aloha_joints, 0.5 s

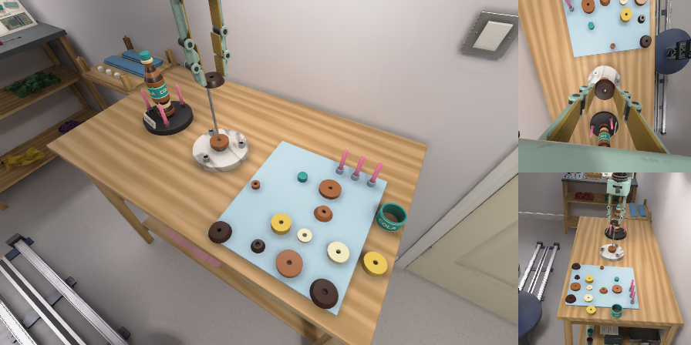R joints -8 30 102 -1 49 -66, 766 102 288, 0 -1 -100, -96 26 0, 48. Torso joints 151. Camera 365 -294 567, 53 36 -76, 53 -85 -3
[-0.143, 0.517, 1.772, -0.017, 0.857, -1.150, 0.27, 0.151]

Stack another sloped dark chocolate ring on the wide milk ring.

[-0.170, 0.532, 1.755, 0.001, 0.855, -1.137, 0.25, 0.151]
